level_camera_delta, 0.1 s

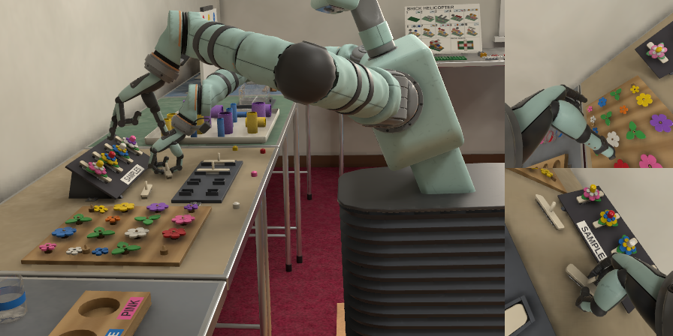R -233 452 1555, 0 100 0, -98 0 -21, 5, tips 14 25 90, 15 50 91, 6 36 61. L -223 261 1178, 0 100 0, 98 0 18, 61, tips 13 11 103, 13 -89 104, 5 -36 63. Base. Camera 453, -1 28 96, 100 4 0

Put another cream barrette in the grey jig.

R500500500500500500495t501511496i502491494m500500498 L500500500500500500501t500500500i500500500m500500500 B500500500
